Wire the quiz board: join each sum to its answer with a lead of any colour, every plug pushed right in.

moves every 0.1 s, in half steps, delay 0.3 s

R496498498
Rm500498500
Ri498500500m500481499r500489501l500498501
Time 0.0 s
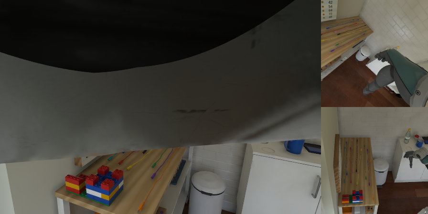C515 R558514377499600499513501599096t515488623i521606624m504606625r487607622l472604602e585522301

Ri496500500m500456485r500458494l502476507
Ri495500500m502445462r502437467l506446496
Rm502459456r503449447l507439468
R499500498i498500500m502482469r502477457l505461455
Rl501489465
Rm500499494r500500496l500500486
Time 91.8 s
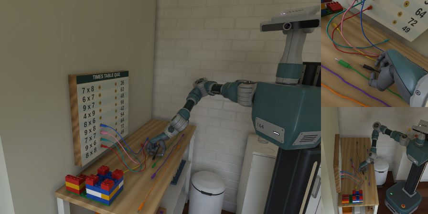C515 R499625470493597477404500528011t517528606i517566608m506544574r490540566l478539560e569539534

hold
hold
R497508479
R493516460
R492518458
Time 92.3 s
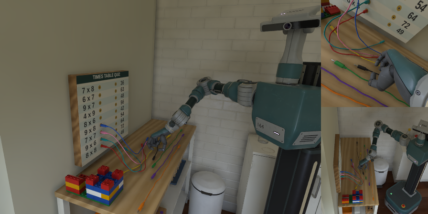C515 R500621474493597477404500528011t517529606i517566608m506544574r490540566l478539560e574538537

R492516467e465504484
R499516482e477502488
R500514493e490504494
R503514498e496506498
R502512499e496504498
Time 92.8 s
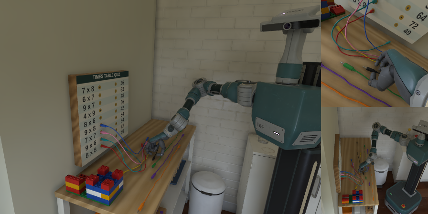C515 R498624466494597477404500528011t517529606i517566608m506544574r490540566l478539560e566539533

R502508499e497500499
hold
hold
Rt500502500i500497500
Rt500505500i501495500
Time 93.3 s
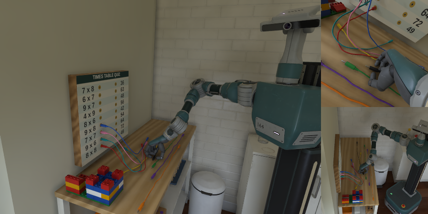C515 R498628466493597477404500528011t518528606i517565608m506544574r490540566l478539560e564540531

hold
Ri501495500
Ri500495500
Ri500495500
Rt500502500i500495500
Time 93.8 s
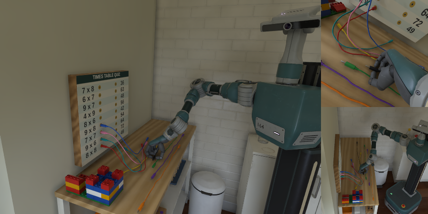C515 R498628466493597477404500528006t518532606i518561608m506544574r490540566l478539560e564540531

Rt500501500i500500501
Rt501509496i502492495m500500499r500500499l500500499
Rt502518490i504483489m500500497r500500497l501500497
Rt502521487i504480486
Rt502518491i503484490m500500497r500500497l501501497
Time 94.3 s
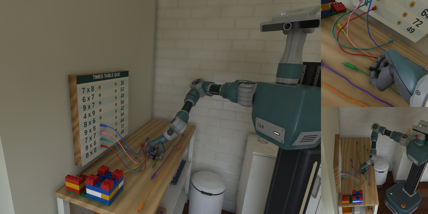C515 R498628466493597477404500528002t518533606i519557608m506544574r490540566l478539560e564540531

Rt502517491m500500497r500500497l501500497
Rt502518490i503484490m500500497l500500498
Ri504483489m500500497r500500497l500500498
R502500499t502519489i504482488m500500497l500501498
R502486499497506499500t502518490i503483489m500500497r500501497
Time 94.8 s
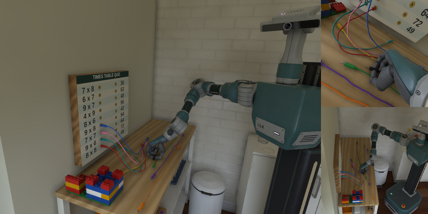C515 R498628466493597477404500528000t518535605i519556607m506544569r490540561l479539555e564540531

R502468499492514498500t502515492i503486491m500500497l500501498
R497444499487522498500t501512494i502488493r500501498
R492430495485530498500t501507497i501492496m500501498r500501498l500501498
R477430488479538496500t500504498i500495498m500501498
R460434484475544494500r500501499l500501499
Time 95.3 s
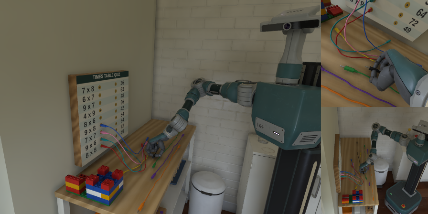C515 R498623465493596474406502534000t518535606i519556608m506544564r490541558l479541552e565540532

R448438480474546495500t500504498r499502499
R446440476474548495500i501495497m500500501
R446440476474548495500t500505498i501494497e457484474
R446438476474548495500t500506497i501494496
R446438476474550495500i502493496
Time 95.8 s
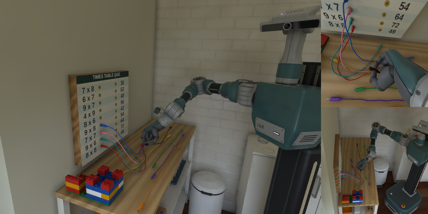C515 R488605461483589458426517565000t517535606i519556608m506545562r490543556l478542551e563537531

R448440475474550495500t501507497m500500499
R447440473474548495500i502492495
R447440473474548495500i500492495
R447438473474550495500
R447438473474550495500
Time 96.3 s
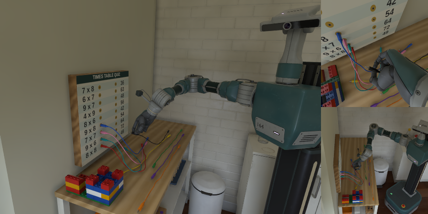C515 R472589455465578448463539584000t517535606i520555608m506545563r490543556l478542551e551533523

R446444476474548495500e461478454
R446452479475546496500
R444474492479540496500
R445498502482534497500
R454514509487524498500
